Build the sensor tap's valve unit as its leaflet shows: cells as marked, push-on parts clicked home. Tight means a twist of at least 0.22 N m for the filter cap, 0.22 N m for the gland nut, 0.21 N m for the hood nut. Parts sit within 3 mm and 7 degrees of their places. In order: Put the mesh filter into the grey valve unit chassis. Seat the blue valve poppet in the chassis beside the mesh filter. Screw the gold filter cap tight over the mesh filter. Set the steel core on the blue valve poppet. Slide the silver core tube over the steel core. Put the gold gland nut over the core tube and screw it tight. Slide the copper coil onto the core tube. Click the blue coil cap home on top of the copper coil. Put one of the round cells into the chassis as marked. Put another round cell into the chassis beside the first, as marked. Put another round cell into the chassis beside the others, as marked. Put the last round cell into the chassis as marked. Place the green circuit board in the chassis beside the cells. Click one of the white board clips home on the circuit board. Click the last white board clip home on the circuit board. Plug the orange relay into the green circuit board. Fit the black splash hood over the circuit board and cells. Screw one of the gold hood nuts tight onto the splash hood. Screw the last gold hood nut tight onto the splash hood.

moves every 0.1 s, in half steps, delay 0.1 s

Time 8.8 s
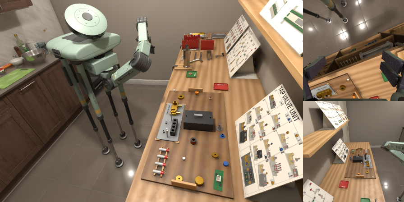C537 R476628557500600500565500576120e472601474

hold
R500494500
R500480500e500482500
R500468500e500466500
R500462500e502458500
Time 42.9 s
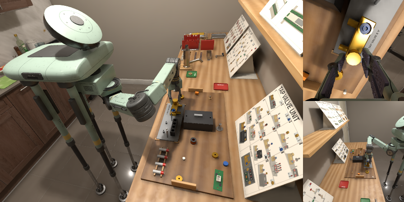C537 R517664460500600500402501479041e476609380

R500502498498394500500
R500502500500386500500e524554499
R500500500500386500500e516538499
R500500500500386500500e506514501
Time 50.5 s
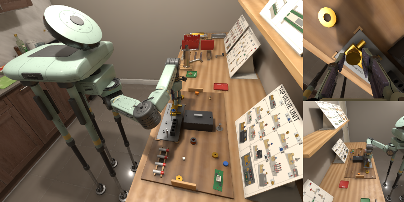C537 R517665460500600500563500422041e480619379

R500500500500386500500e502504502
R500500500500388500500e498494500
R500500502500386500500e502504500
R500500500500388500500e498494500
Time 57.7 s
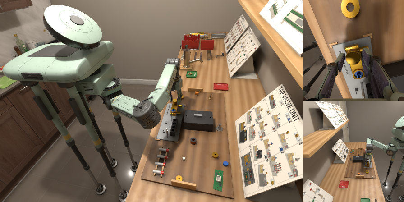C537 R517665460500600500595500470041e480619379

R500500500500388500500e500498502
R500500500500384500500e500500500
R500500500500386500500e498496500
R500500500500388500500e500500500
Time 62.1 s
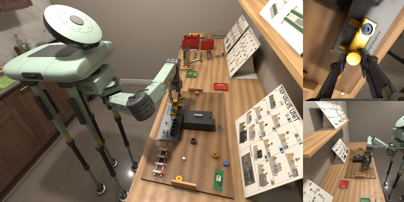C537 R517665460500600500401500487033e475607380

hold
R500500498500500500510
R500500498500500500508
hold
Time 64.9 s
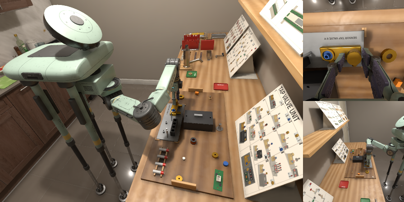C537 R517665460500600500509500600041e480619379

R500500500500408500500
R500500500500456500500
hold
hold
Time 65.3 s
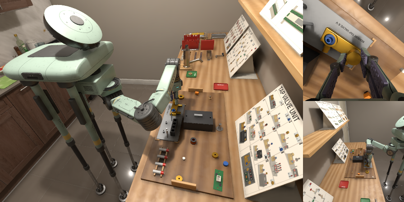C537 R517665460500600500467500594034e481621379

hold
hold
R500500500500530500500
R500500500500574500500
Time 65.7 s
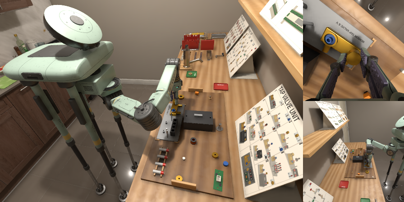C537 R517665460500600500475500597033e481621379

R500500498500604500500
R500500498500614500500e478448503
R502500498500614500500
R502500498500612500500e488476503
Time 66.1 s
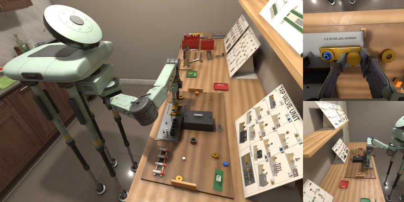C537 R517665460500600500549500587033e477611379

R502500498500614500500e492484502
R502500498500612500500e498498498
R502500498500614500500e496492501
R502500498500614500500e500502500
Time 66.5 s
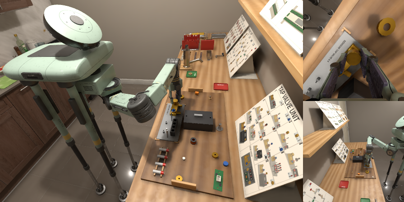C537 R517665460500600500597500523033e476609380

R502500498498614500500e500498500
R502500498498614500500e504506499
R502500498500614500500e498496500
R500500498500616500500e500500500
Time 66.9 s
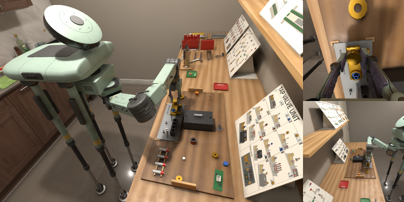C537 R517665460500600500584500445033e476609380

R499500496500616500500e502506500
R499500496500616500500e500504498
R499500496500612502500e500502500
R500500498500614502500e498496500
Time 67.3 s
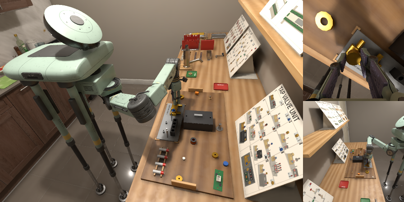C537 R517665460501600500516500401033e476610380

R500500498500608502500e498496500
R500500498500598500500e502504500
R500500498500584500500
R500500498500568500500e496492501
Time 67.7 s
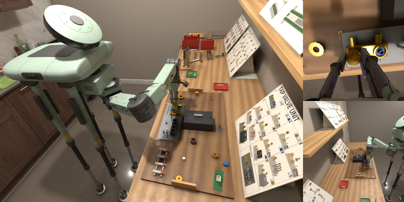C537 R517665460500600500448500415033e476609380

R500500498500546500500e500502500
R500500498500524502500
R498500498500508502490
hold
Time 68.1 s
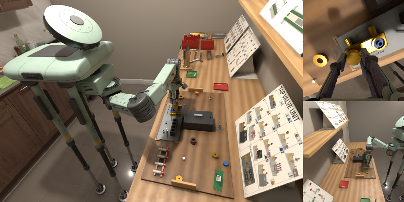C537 R517665460500600500432500427033e476609380

hold
hold
R498500498500510500500
R498500498500518500500
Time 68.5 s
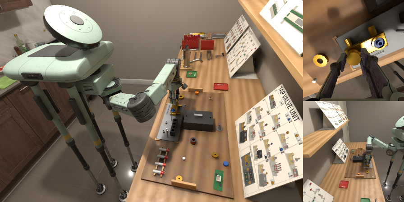C537 R517665460500600500430500428033e476609380

R498500498500516500500
hold
hold
R500500498500502500510
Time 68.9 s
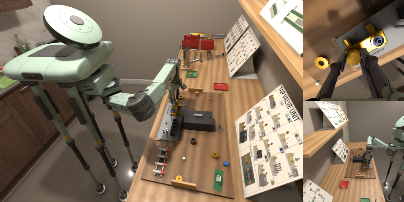C537 R517665460500600500426500433033e475608380

R500500498500502500508
hold
hold
R500496500
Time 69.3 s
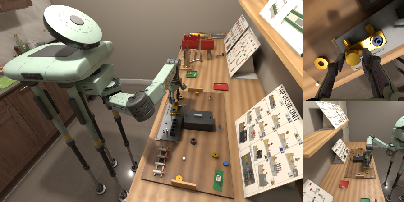C537 R517665460500600500425500433041e475608380

R500478500
R504460501500498500483
R532450507500484500500
R565452515500468500500
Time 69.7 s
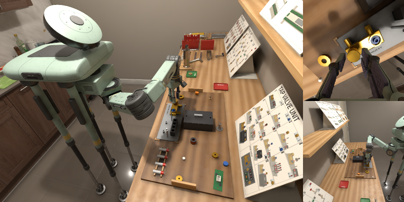C537 R519658460500600500428500430031e476605381

R599472523500452500500
R619494527500442500500
R625506530500438500500
R627508528500438498500
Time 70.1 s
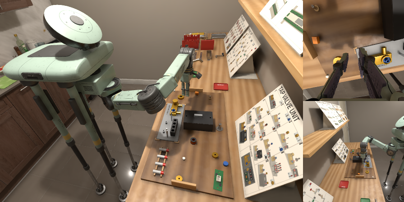C537 R542655465499600501460500408024e490609393

R629510529500438498500
R622514526499440496500
R606536524499448496500
R584556519499458496500
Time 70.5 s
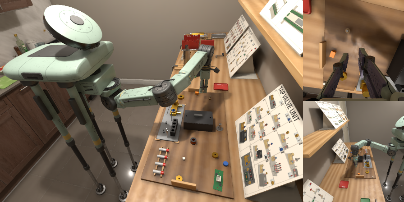C537 R567658471499600500501500400024e504615410

R554560513499472496500
R530546506499486496500
R513524501500494498500
R504510499500498498500
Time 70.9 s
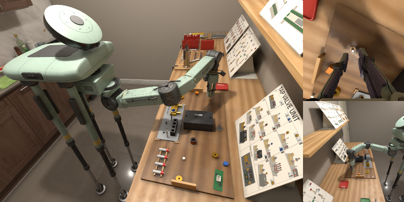C537 R575668473499600500514500401024e507621415

R500502500
hold
R500502500
R500510502
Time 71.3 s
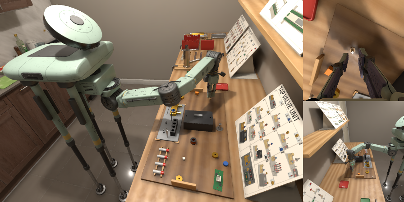C537 R575668473500600500515500401024e507621414

R500520502
R500524502
R500522502
R498512502
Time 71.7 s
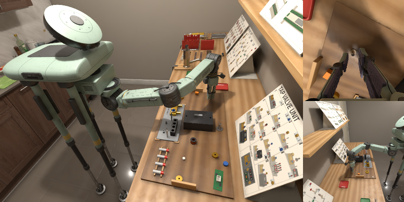C537 R575672473500600500514500401024e507623414

hold
R500500500
R500500500500500500482
hold
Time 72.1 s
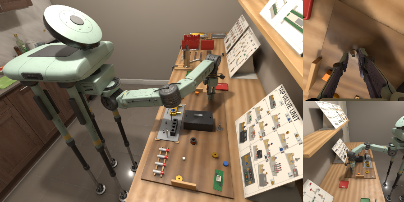C537 R575673473500600500514500401024e508623414

R500500500
hold
hold
hold
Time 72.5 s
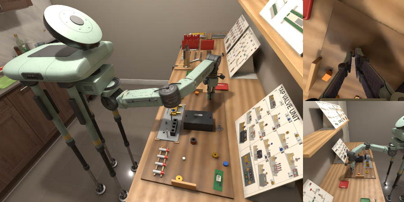C537 R575673473500600500515500401007e508623414

hold
R500500500500500500497
hold
hold
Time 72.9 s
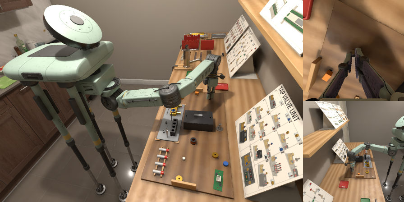C537 R575673473500600500515500401007e508623414

hold
hold
R498480498
R491456496500496500500
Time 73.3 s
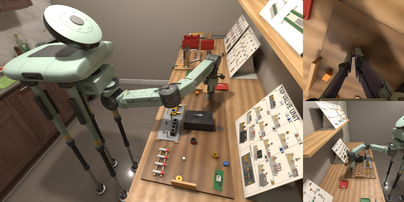C537 R575672473500600500515500401006e507622414

R470434484500484500500e483474477
R445424473502470500500e474474457
R424426461500460500500
R411438456500454502500
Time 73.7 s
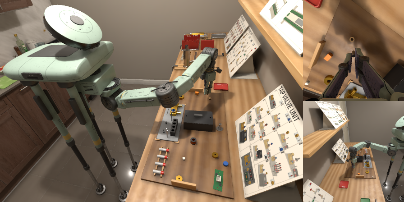C537 R564657468501600500533500406006e502617406

R399464448500448502500
R389486442500442502500e427480411
R385500441498440502500e420484413
R383502442498438502500e419498417
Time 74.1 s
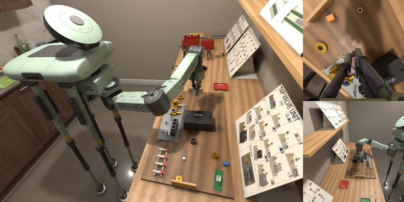C537 R542652457501600500567499426006e487613388

R385504443501440504500e412496425
R387508443501440504500e411504431
R399516450500446502500e413506441
R418528461500456502500e422506454
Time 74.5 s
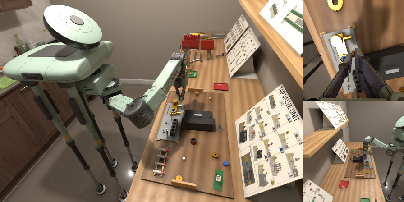C537 R519654446502600500591499459006e469614373

R445536473499472504500
R473534488501486504500
R491524496500494502500
hold
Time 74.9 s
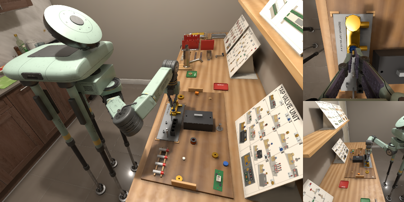C537 R512660442501600500596500473006e462617368

hold
R500500500
hold
R502506500
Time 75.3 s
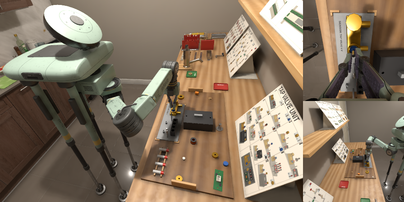C537 R512661442500600500596500473006e462617368

R502510500
R502512500
R500510500
R500510500
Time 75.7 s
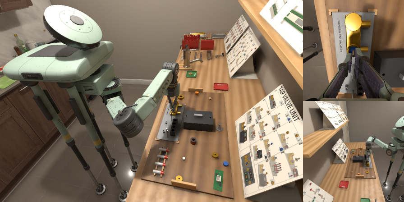C537 R512663442500600500596500473006e462618368

R500512500
R500512500
R500512500
hold
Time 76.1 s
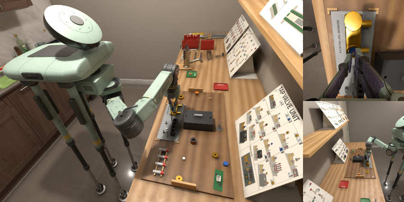C537 R512665442500600500596500473006e462619368

hold
R500502500500500500510
hold
R500502500
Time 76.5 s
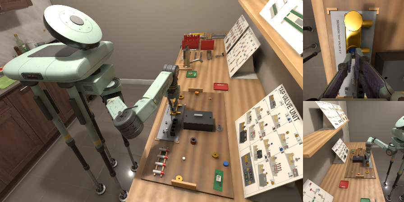C537 R512665442500600500596500473014e462619368

hold
R500496500
R500478500
R505458497500500500505
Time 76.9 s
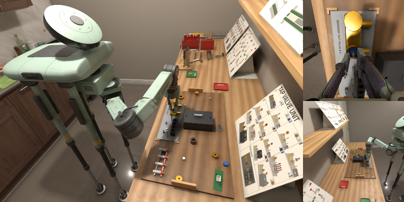C537 R512664442500600500596500473017e462618368

R533448481
R563450460
R590464443
R604482434e522482518
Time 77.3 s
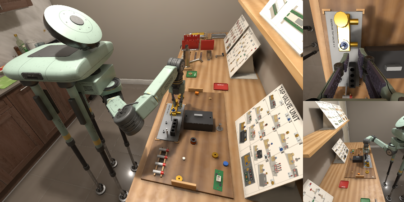C537 R523654435500600501596500473022e464615370

R614490430498500500500e524470524
R611492429
R613492428
R613494428
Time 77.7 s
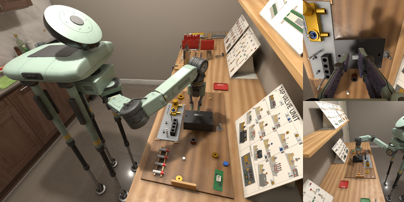C537 R547652420499600501596501472022e472612375

R610502431
R604514434
R576538453
R548558469
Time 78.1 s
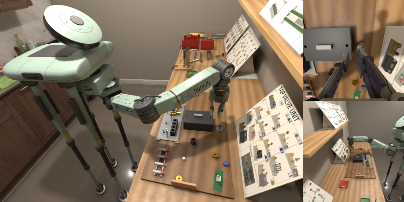C537 R567655407498600501596502472022e483615383

R523560485
R509548496
R500526500
R500510500
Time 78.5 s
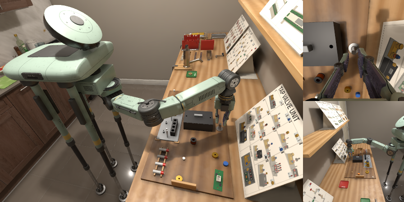C537 R570665405499600500596501472022e484620382

hold
R500500502
R500502502
R503512503
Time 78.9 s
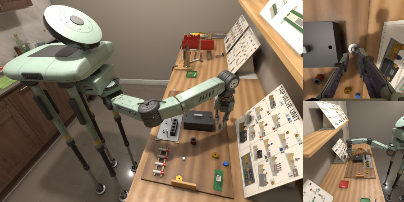C537 R570665405500600500596500473022e484620382

R504526507
R504534507
R501534504
R500522500
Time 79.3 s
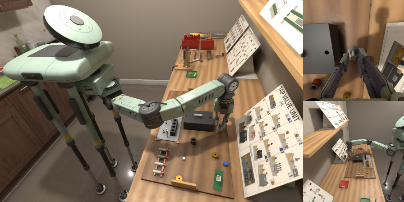C537 R571671406500600500596500473022e485623382

hold
hold
R500500500500500500487
hold
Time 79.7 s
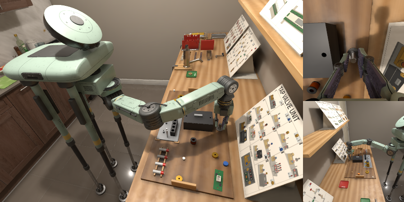C537 R571672406500600500596500473020e485623382

hold
hold
hold
hold
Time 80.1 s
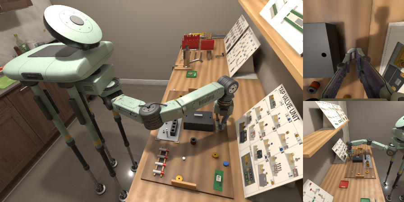C537 R571672406500600500596500473011e485623382

R500500500500500500497
hold
hold
hold
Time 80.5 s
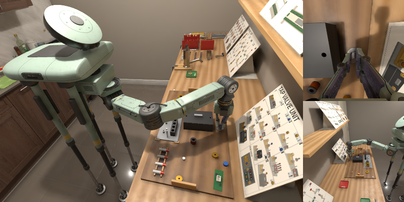C537 R571672406500600500596500473011e485623382

hold
R500478500
R496452501
R486420509
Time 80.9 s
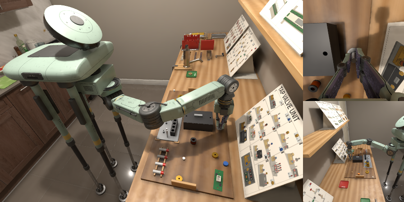C537 R570667406500600500596500473011e485621382

R471402519
R452398531
R430412544
R410450557
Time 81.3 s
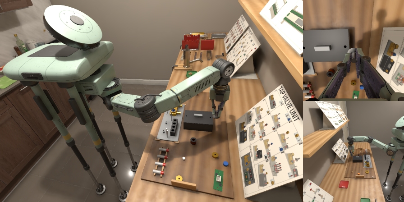C537 R561648412500600500596499473011e479611382

R396488566
R388514569
R390518569
R389520571
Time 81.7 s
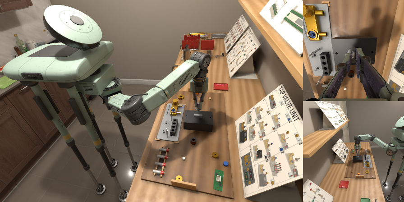C537 R539648427501600499596499473011e468608375

R391520571
R396522568
R405522560
R433528541
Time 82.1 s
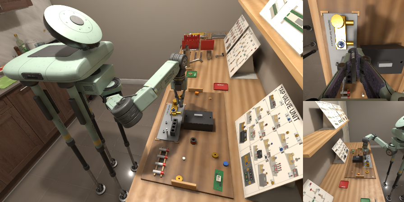C537 R517652441501600499596499473011e461607372

R466530522
R486522509
hold
hold
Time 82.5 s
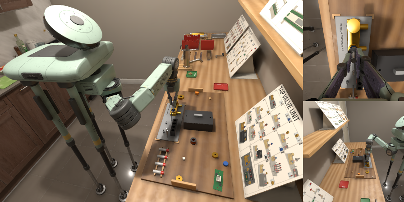C537 R512656443500600499596500473011e460608371

hold
R502502502
R502506502
R500510500
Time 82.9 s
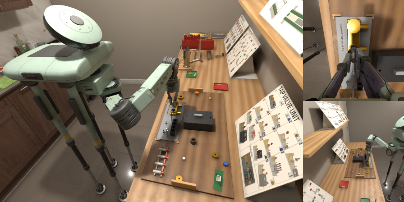C537 R512656443500600500596500473011e461609371

R500510500
R500510500
R500510500
R500512500
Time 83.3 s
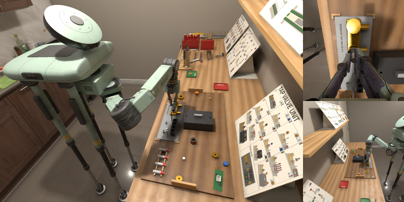C537 R512659444500600500596500473011e461610371

R500512500
R500512500
R500510500
R500510500
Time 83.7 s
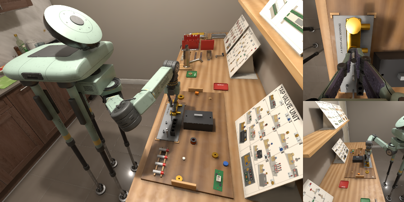C537 R512661443500600500596500473011e461611370

R500510500
R500510500
R500506500
hold
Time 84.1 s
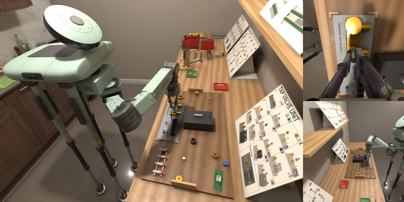C537 R512663443500600500596500473011e461611370

hold
R500502500500500500510
hold
hold
